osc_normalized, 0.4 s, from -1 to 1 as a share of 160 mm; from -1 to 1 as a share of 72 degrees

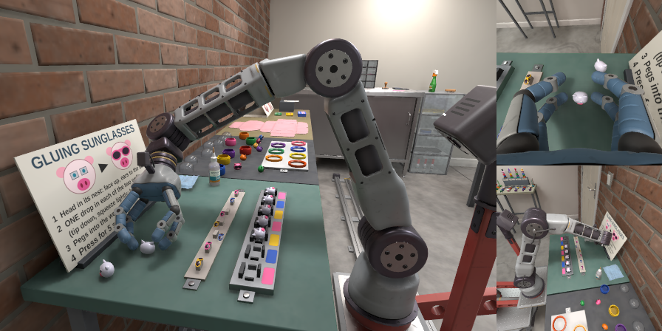R 784 233 34, -14 80 -58, 99 12 -7, 38, tips 18 -27 146, 18 27 147, -18 27 146, -18 -27 147. Camera 522 652 332, 17 -93 -32, -98 -18 1

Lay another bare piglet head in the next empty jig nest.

[0.003, -0.042, -0.014, 0.266, -0.027, -0.091, 0.49, 0.000, 0.025, 0.000, 0.000, -0.030, 0.000, 0.000, -0.027, -0.001, 0.000, 0.030, 0.000]
